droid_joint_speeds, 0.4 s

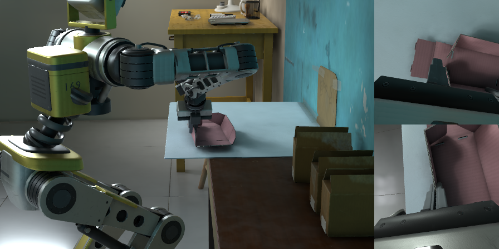R joints 90 12 -115 96 -117 36 41, 444 95 37, 28 49 -83, 87 -50 0, 2. L joints 62 46 -66 88 -113 65 8, 570 214 69, 40 -24 -88, -51 -86 0, 0. Torso joints 138. Base. Camera -745 -1535 631, 56 78 -28, 81 -58 -1

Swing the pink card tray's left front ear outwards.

[0.00, 0.00, 0.00, 0.00, 0.00, 0.00, 0.00, 1.00, -0.09, -0.10, -0.17, 0.31, -0.32, -0.03, 0.49, 1.00, 0.000, 0.000, 0.000, 0.000]
